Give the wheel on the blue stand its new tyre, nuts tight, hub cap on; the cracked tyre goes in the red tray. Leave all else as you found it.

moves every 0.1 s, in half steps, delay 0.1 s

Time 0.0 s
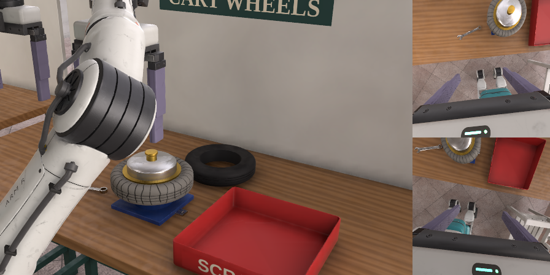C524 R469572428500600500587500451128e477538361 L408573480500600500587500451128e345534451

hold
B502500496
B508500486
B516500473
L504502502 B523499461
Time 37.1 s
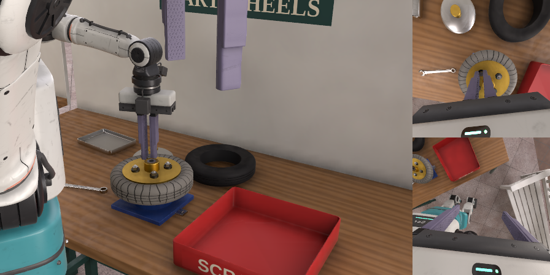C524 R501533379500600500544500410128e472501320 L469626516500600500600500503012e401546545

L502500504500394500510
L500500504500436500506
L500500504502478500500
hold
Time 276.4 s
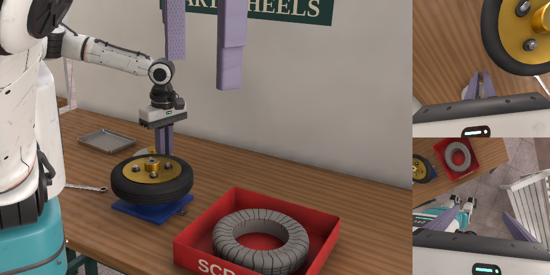C524 R501533379500600500544500410128e472501320 L476640544500600500442501419012e402555546

L504426467498384500500e500476498
L505432457498384500500e508470495
L506444445498388502500e515470492
L507452437500390502500
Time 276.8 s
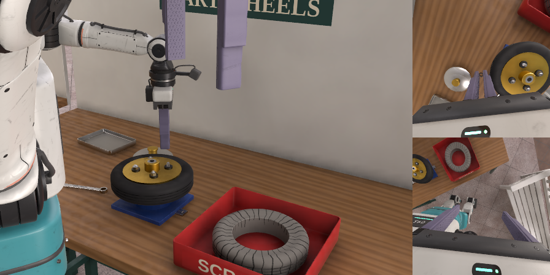C524 R501533379500600500544500410128e472502320 L477625536500600500525500403012e403549545

L508466431500390500500
L510478426498390498500
L510490426498390500500e531478489
L510498426498390500500e535476486
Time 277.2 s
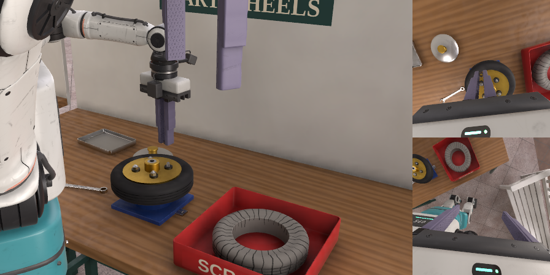C524 R501533379500600500544500410128e472501320 L479618521500600500589500454012e409544543

L509508437500388500500e531484489
L505518455500388498500e521492492
L503516475498420498500
L501506492498466500500
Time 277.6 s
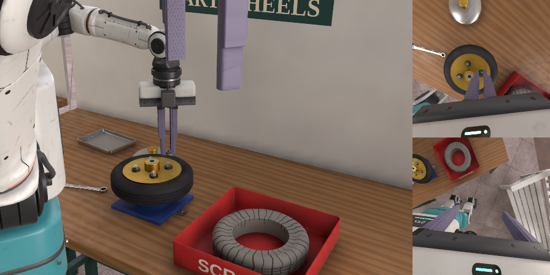C524 R501533379500600500544500410128e472501320 L481620509500600501594500533012e415542541

hold
hold
L500512502
L498524502
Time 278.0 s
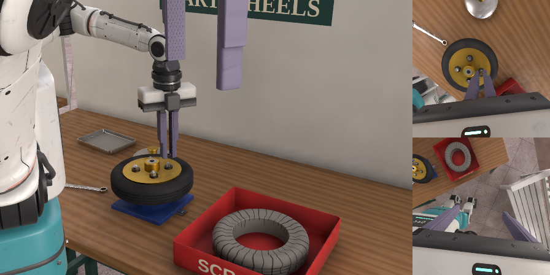C524 R501533379500600500544500410128e472501320 L481621508500600500591500540012e415542541

L498526502
L500522500
L500512500
L500504500
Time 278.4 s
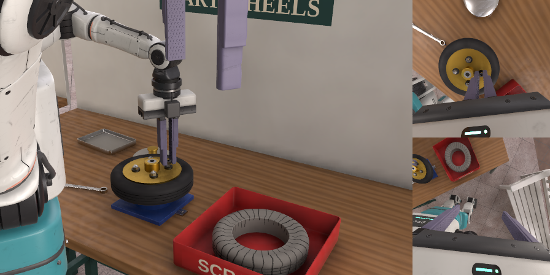C524 R501533379500600500544500410128e472501320 L481626509500600500591500540012e415544542

hold
hold
L500504500500546498500
L502504500500592498500e496504502
L500504500500606500500
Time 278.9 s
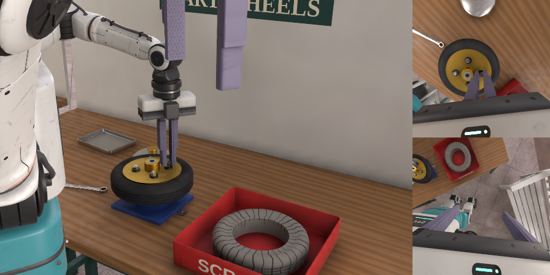C524 R501533379500600500544500410128e472501320 L481626509500600500598500518012e415545542

L500504500500608500500
L500504500500610500500
L500504500500610500500e502504500
L500504500500608500500
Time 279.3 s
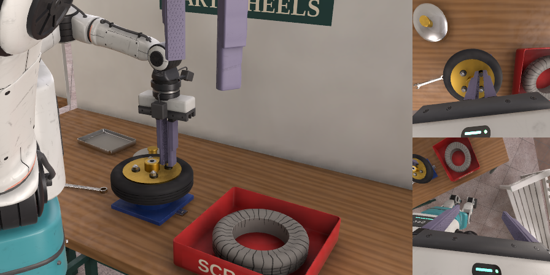C524 R501533379500600500544500410128e472501320 L481626509500600500580500440012e415546542

L500504500500608500500
L500504500500610500500e504506500
L500504500500610500500
L500504500500610500500
